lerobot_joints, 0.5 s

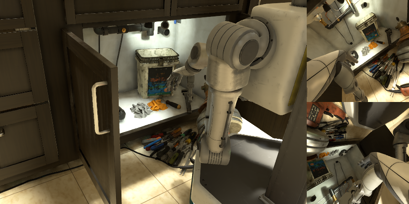R joints -55 13 -10 132 -75 31 -40, 303 -203 338, 98 -2 17, 10 90 -43, 104, tips 9 -10 133, 25 112 135, 7 113 135, -11 113 131. L joints 3 -5 -40 142 -28 -115 21, 399 102 335, 0 0 -100, -100 0 0, 104, tips 9 10 133, 25 -112 135, 6 -113 135, -11 -113 131. Torso joints 263. Base. Camera -364 771 820, 73 -50 -47, -55 -84 4
{"right_j1.pos": -54.5, "right_j2.pos": 13.2, "right_j3.pos": -9.6, "right_j4.pos": 131.9, "right_j5.pos": -75.1, "right_j6.pos": 31.0, "right_j7.pos": -40.1, "right_grip.pos": 100, "right_thumb_x.pos": 8.8, "right_thumb_y.pos": -10.0, "right_thumb_z.pos": 133.1, "right_index_x.pos": 24.9, "right_index_y.pos": 112.3, "right_index_z.pos": 134.9, "right_middle_x.pos": 6.5, "right_middle_y.pos": 112.7, "right_middle_z.pos": 135.3, "right_ring_x.pos": -11.4, "right_ring_y.pos": 113.2, "right_ring_z.pos": 131.3, "left_j1.pos": 2.9, "left_j2.pos": -5.0, "left_j3.pos": -40.1, "left_j4.pos": 142.4, "left_j5.pos": -27.9, "left_j6.pos": -115.0, "left_j7.pos": 21.2, "left_grip.pos": 100, "left_thumb_x.pos": 8.8, "left_thumb_y.pos": 10.0, "left_thumb_z.pos": 133.1, "left_index_x.pos": 24.9, "left_index_y.pos": -112.4, "left_index_z.pos": 134.9, "left_middle_x.pos": 6.4, "left_middle_y.pos": -112.6, "left_middle_z.pos": 135.3, "left_ring_x.pos": -11.4, "left_ring_y.pos": -113.1, "left_ring_z.pos": 131.3, "t1.pos": 262.7, "forward.pos": 0.0, "left.pos": 0.0, "turn_left.pos": 0.0}

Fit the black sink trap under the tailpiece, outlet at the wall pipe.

{"right_j1.pos": -54.5, "right_j2.pos": 13.1, "right_j3.pos": -9.6, "right_j4.pos": 131.9, "right_j5.pos": -75.0, "right_j6.pos": 31.0, "right_j7.pos": -40.2, "right_grip.pos": 100, "right_thumb_x.pos": 8.8, "right_thumb_y.pos": -9.9, "right_thumb_z.pos": 133.1, "right_index_x.pos": 24.9, "right_index_y.pos": 112.2, "right_index_z.pos": 134.9, "right_middle_x.pos": 6.5, "right_middle_y.pos": 112.7, "right_middle_z.pos": 135.4, "right_ring_x.pos": -11.4, "right_ring_y.pos": 113.0, "right_ring_z.pos": 131.4, "left_j1.pos": 2.9, "left_j2.pos": -5.0, "left_j3.pos": -40.1, "left_j4.pos": 142.4, "left_j5.pos": -27.9, "left_j6.pos": -115.0, "left_j7.pos": 21.2, "left_grip.pos": 100, "left_thumb_x.pos": 8.8, "left_thumb_y.pos": 10.0, "left_thumb_z.pos": 133.1, "left_index_x.pos": 24.9, "left_index_y.pos": -112.4, "left_index_z.pos": 134.9, "left_middle_x.pos": 6.4, "left_middle_y.pos": -112.6, "left_middle_z.pos": 135.3, "left_ring_x.pos": -11.4, "left_ring_y.pos": -113.1, "left_ring_z.pos": 131.3, "t1.pos": 262.7, "forward.pos": -1.0, "left.pos": -11.0, "turn_left.pos": -0.4}
